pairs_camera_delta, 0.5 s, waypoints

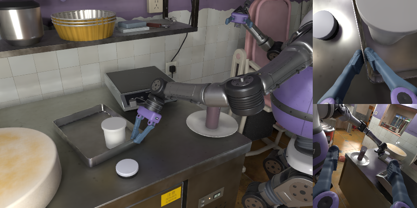R 414 -407 1262, -28 51 -81, -96 -22 19, 100. L -75 129 931, -46 89 1, -65 -35 67, 2. Camera 581, 0 -88 -47

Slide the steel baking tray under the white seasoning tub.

R: position x=+0 y=+0 z=+0 | L: position x=+0 y=+0 z=+0 grip=+22
